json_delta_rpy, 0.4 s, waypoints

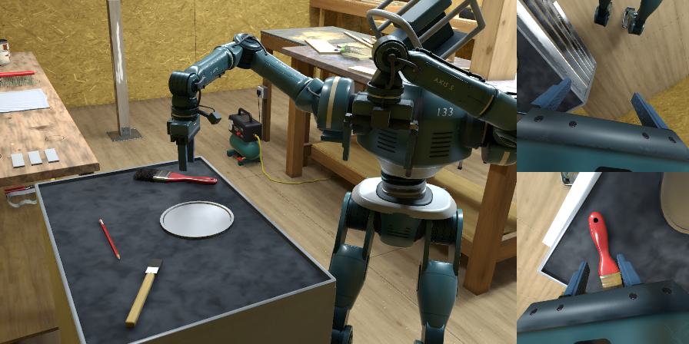R 264 -561 56, 1 1 -100, 99 13 1, 51. L 410 -73 195, 0 0 -100, 0 100 0, 110. Camera 1396 -26 584, -88 -26 -41, -30 95 2

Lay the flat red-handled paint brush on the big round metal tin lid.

{"right": {"position": {"x": 1.4, "y": 1.4, "z": -41.0}, "rotation": {"roll": -0.3, "pitch": 0.5, "yaw": 0.1}}, "left": {"position": {"x": 0.1, "y": 0.1, "z": 0.1}}}
